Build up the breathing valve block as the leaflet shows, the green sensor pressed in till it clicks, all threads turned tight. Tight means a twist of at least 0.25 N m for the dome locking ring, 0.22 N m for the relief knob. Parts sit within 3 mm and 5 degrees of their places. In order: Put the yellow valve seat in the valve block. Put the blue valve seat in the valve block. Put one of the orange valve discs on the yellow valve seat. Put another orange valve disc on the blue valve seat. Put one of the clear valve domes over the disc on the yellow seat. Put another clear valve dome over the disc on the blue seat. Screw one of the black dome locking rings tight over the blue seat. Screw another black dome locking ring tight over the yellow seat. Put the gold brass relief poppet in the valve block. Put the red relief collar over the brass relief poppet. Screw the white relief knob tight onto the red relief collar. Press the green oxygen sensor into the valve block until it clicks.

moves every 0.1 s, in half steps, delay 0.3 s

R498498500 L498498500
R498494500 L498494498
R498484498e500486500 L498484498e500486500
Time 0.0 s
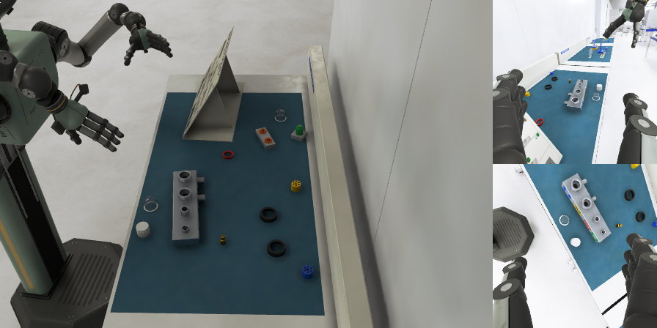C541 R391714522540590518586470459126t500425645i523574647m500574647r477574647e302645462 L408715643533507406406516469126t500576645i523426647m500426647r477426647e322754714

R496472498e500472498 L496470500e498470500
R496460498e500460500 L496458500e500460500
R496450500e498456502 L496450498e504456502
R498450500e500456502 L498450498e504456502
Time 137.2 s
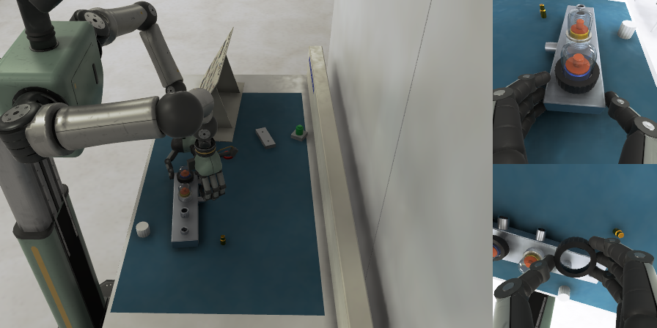C541 R463764527500600500552500415051t500466645i523527647m500535647r477526646e459651464 L442789572510550414401501489076t500548645i523460647m500454647r477454647e402691669

R444514531500442500500
R453514524499454502500
R471508515502470501500
R482504509502482501500
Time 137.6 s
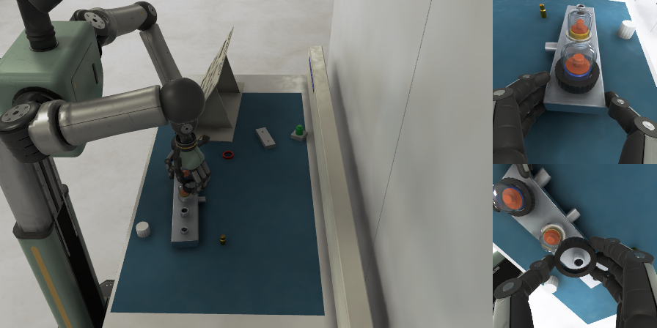C541 R449767536500600500588500453051t500466645i523527647m500535647r477526646e459650475 L442789572510550414401501489076t500548645i523460647m500454647r477454647e402691669

R491502501500492500500
hold
R498498499
hold
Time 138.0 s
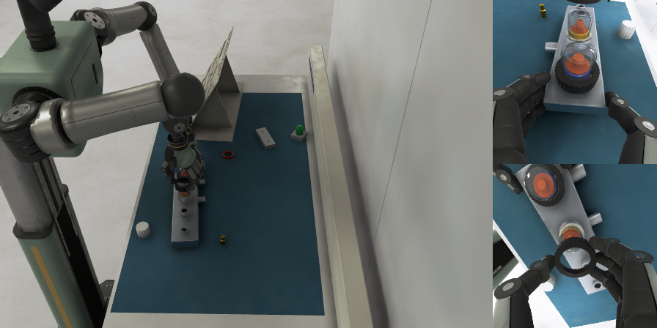C541 R444769539500600500596500472051t500466645i523527647m500535647r477526646e459651482 L442789571510550414401501489076t500548645i523461647m500454647r477454647e402691669

R496498499 Lt500497500i500499500r500506500
R496504505
R497510514
R497510516
R495508513 Lt500496500
R497508508
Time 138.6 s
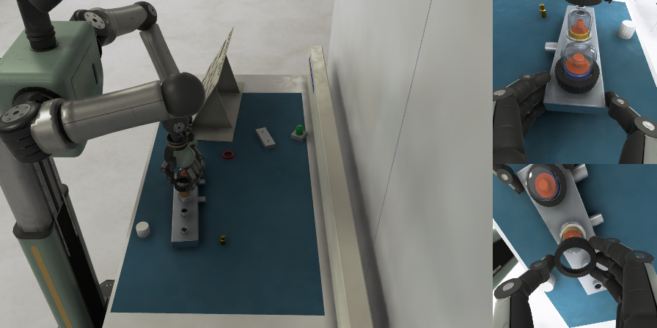C541 R444770540500600500596500472051t500466645i523527647m500535647r477526646e459652483 L442789571510550414401501489076t500548645i523460647m500454647r477454647e402691669

R498510499 Li500501500
R497516497
R497524497
R496528499
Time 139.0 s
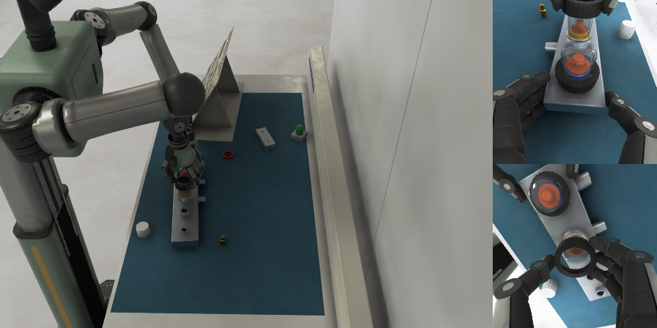C541 R444772543500600500596500472051t500466645i523527647m500535647r477526646e459654486 L442789572510550414401501489076t500548645i523460647m500454647r477454647e402691669

R498526499
R499526497
R497524497
R496516499
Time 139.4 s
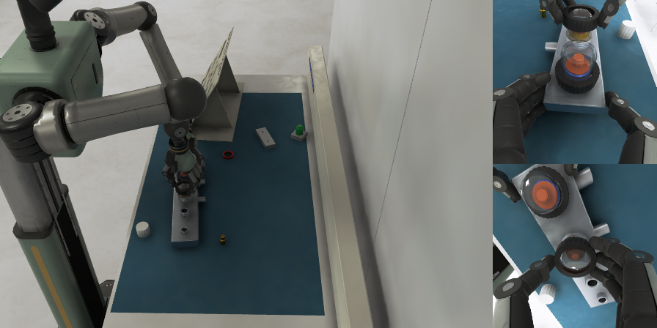C541 R444777543500600500596500472051t500466645i523527647m500535647r477526646e459658487 L442789572510550414401501489076t500548645i523461647m500454647r477454647e402691669

R496510499
hold
hold
R498502499500544500500 Lt500497500i500499500
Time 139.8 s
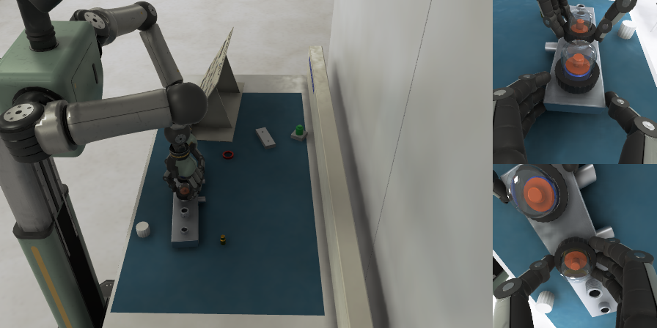C541 R443782543500600500596500472051t500466645i523526646m500534647r477526646e459662488 L442789572510550414401500489076t500548645i523461647m500454647r477454647e402691669

R498502499500590500500e505524485
R498502499501610498500
R498504499501610498500
R498502499500612500500 Lt500496500
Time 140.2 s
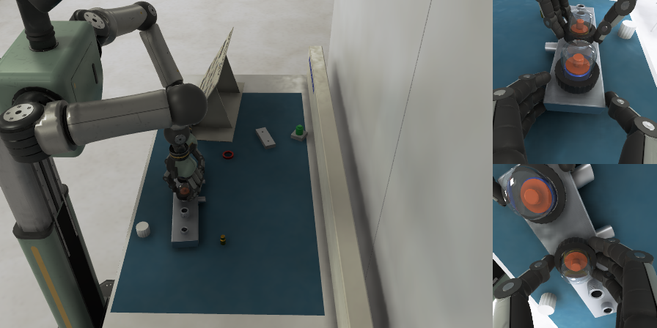C541 R443782543500600500592500460051t500466645i523526646m500534647r477526646e460663488 L442789572510550414401501489076t500548645i523461647m500454647r477454647e402691669

R500502500500610500500
R500502500500612500500 Li500501500
R500502500501610498500
R500502500501610498500
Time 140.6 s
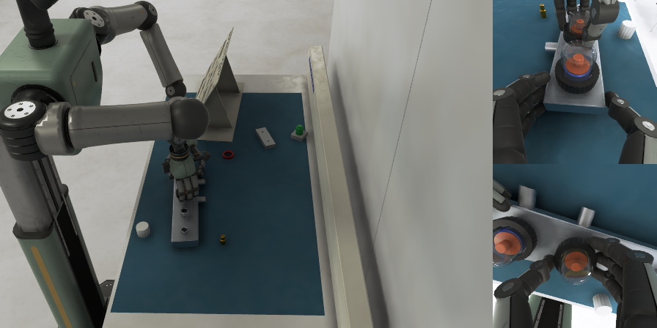C541 R443782543500600500534500406051t500466645i523526646m500535647r477526646e460670484 L442789572510550414401501489076t500548645i523460647m500454647r477454647e403691669

R500502500501612498500
R500502500500610500500e500524489
R500502500500610500500e501502503
R498502499501612498500e501496503
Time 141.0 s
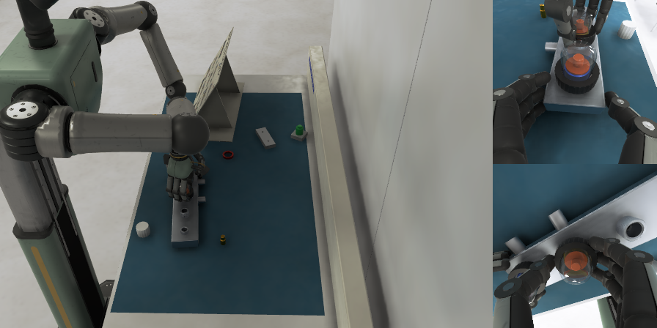C541 R444782543500600500454500411051t500466645i523526646m500535647r477527646e460678480 L442789571510550414401501489076t500548645i523461647m500454647r477454647e403691669

R498502499501612498500e500498500
R498502499501610498500e499510497
R498502499500610500500e500502500 Lt500497500i500499500
R498502499500610500500e500502500
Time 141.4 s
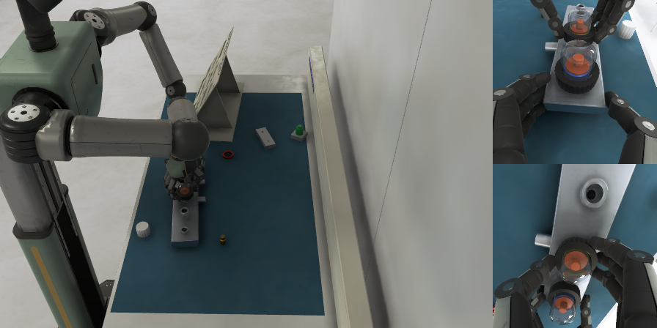C541 R444783543500600500404500473051t500466645i523527647m500535647r477527646e460680479 L442789572510550414401501489076t500548645i523461647m500454647r477454647e402691669

R498502499501610498500e500500500
R498502499501612498500e500500500
R498502499501610498500e499504502
R498502499500610500500e499502502 Lt500496500
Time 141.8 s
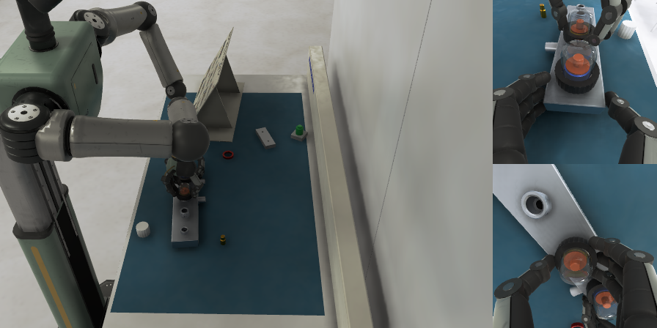C541 R444783543499600500414500552051t500466645i523527646m500535647r477526646e460680479 L442789572510550414401501489076t500548645i523460647m500454647r477454647e402691669

R498502499500612500500e499502502
R498502499500612500500e500496506
R498502499501612498500
R498502499501610498500e498510499
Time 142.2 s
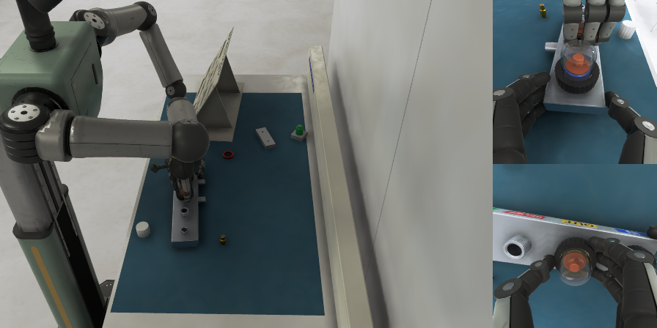C541 R444783543500600500479500598051t500466645i523526646m500534647r477526646e460680479 L442789572510550414401501489076t500548645i523460647m500454647r477454647e402691669

R498502499500602500500t500512497i500497499r500498500e500498506
R498502499500564500500 Le507498498
R498500499500522500500
hold
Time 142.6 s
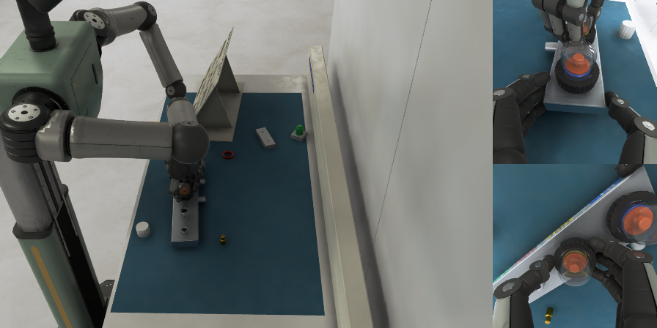C541 R444783543500600500558500581051t500465645i523526646m500534647r477526646e460681478 L442789572510550414401500489076t500548645i523460647m500454647r477454647e402691669

hold
Rt500509498i500498500m500493499r500498500 Lt500494500i500501500m500507500r500507499
Rt500503500i500499500m500497500r500499500 Lt500491500i500503500m500509500r500509499
Rt500499500i500501500m500501500r500501500
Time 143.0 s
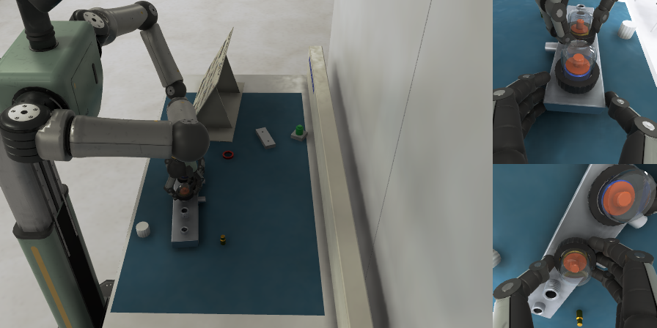C541 R444783543500600500579500562053t500464645i523526646m500535647r477526646e460680479 L442789571510550414401500489076t500547645i523462647m500454647r477454646e403691669

hold
Ri500501500m500501500r500502500 Lt500493500
R499500497t500499500i500502500m500501500 Lt500494500i500499500m500508500r500508500
Rt500497500i500503500m500503500r500503500 Lt500495500m500507500r500507500
Rt500493500i500509500m500506500r500509500
Rt500491500i500512500m500507500r500512500 Lt500496500i500499500
Rt500495500m500504500r500510500
Rt500499500i500506500m500501500r500506500 Lt500495500
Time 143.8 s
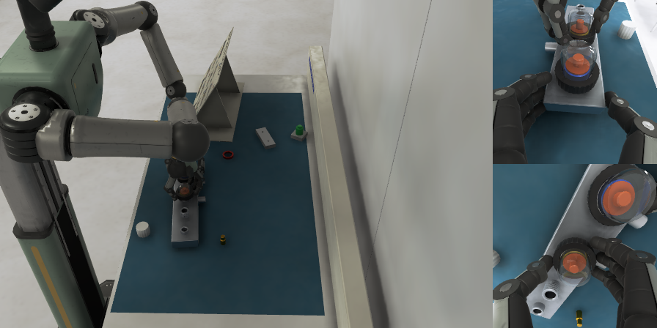C541 R444783543500600500579500562057t500462645i523529646m500537647r477529646e460680479 L442789571509550414401500489076t500548645i523462647m500454647r477454647e403691669

Ri500503500
R496498499500494500500
R498498499500456500500t500501500
R499498497500414500500
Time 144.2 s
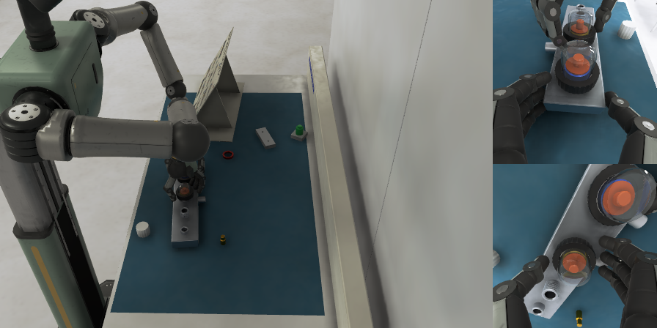C541 R444783543500600500578500562068t500456645i523540646m500542647r477540646e460680479 L442789572510550414401500489076t500548645i523462647m500454647r477454647e403691669

R499498497500394500500e502472513
R496500499500392500500
R498500499500392500500e500466517
R499498497500390500500
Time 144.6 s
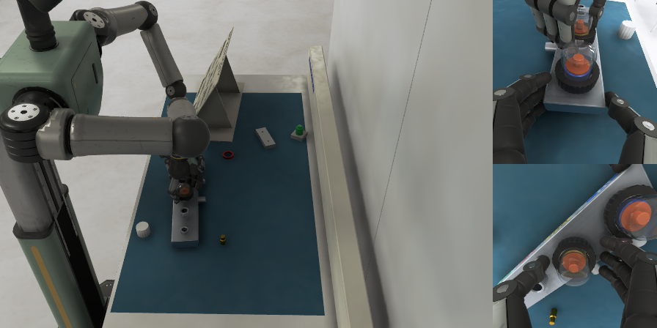C541 R444783543500600500546500589067t500457645i523540646m500541647r477540646e460678480 L442789572510550414401500489076t500548645i523462647m500454647r477454647e403691669

R498498499500392500500e500462523
R496500499500392500500
R496498499501392503500
R498496499499392502500r500502500e498480512
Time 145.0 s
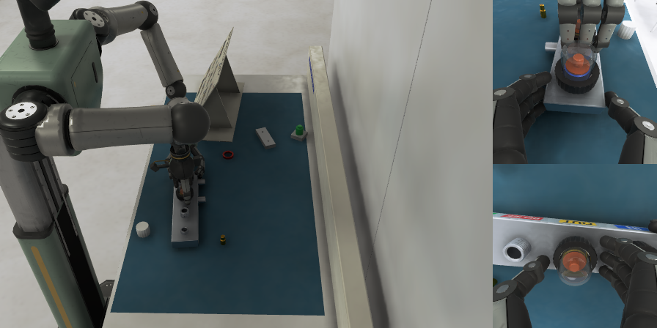C541 R444783543500600500457500590067t500457645i523540646m500541647r477540646e460669485 L442789571509550414401500489076t500548645i523462647m500454647r477454647e403691669

R498498499500390500500e499486508
R496498499500392500500e498500506
R496500499500392500500 Le503502499
R496498499502392501500e502504494
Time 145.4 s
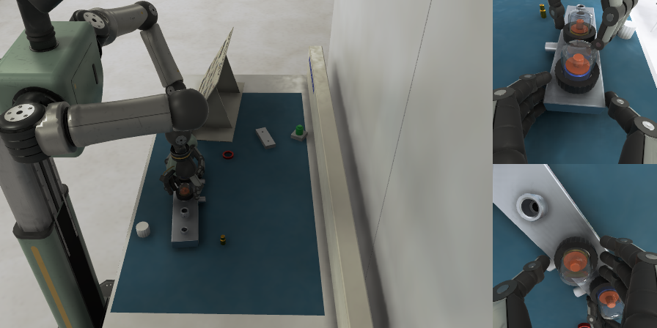C541 R444783543500600500408500540067t500457645i523540646m500541647r477541646e460665487 L442789572510550414401500489076t500548645i523462647m500454647r477454647e403691669

R501496498502392501500
R498502495500390500500e501508496
R496498499500390500500
R496498499500392500500e501506498
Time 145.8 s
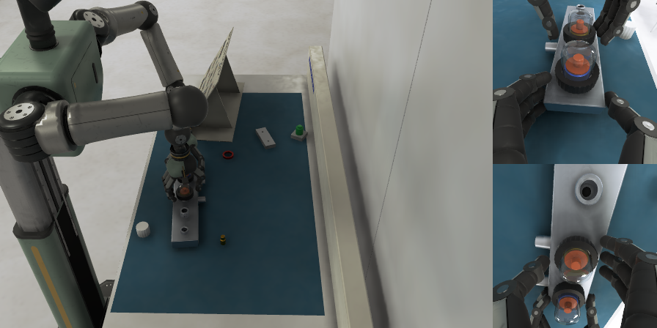C541 R444783543500600500408500461067t500457645i523540646m500541647r477541646e460663488 L442789572510550414401500489076t500548645i523462647m500454647r477454647e403691669

R498498499500392500500e500506500
R497500497500392500500e500508500
R496498499502390501500
R496498499502392501500e500498500
